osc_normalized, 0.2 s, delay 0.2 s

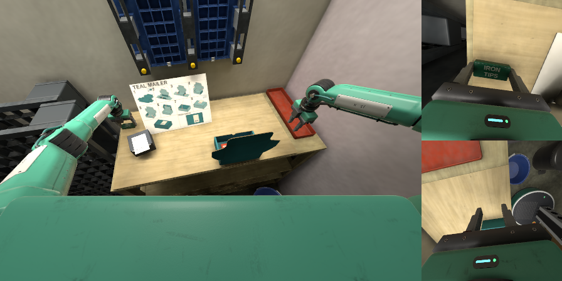R 577 -419 194, 1 0 -100, -98 -19 -1, 45. L 713 539 30, 7 2 -100, 16 -99 -1, 81. Base. Head 0 57. Camera 126 0 757, 54 0 -84, 0 -100 0

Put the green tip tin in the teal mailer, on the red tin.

[0.000, 0.000, 0.000, 0.000, 0.000, 0.000, 0.19, -0.001, -0.003, 0.068, 0.000, 0.000, 0.000, -0.40, 0.000, 0.000, 0.000, 0.000, 0.000]
